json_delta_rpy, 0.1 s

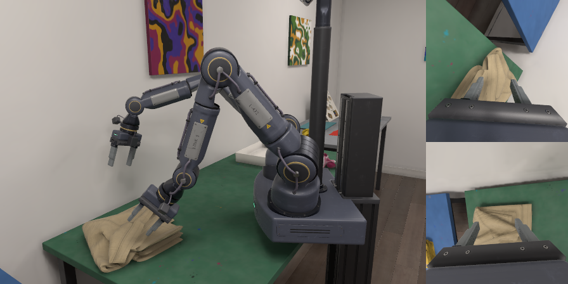R 683 -53 1042, 28 15 -95, -44 -86 -26, 80. L 526 220 934, 67 -5 -74, 75 2 67, 60. Base. Camera 210 1107 1416, 10 -97 -24, -100 -10 -2

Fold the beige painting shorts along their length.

{"left": {"position": {"x": -0.3, "y": 3.2, "z": -1.1}, "rotation": {"roll": 0.6, "pitch": 0.1, "yaw": 0.5}}}
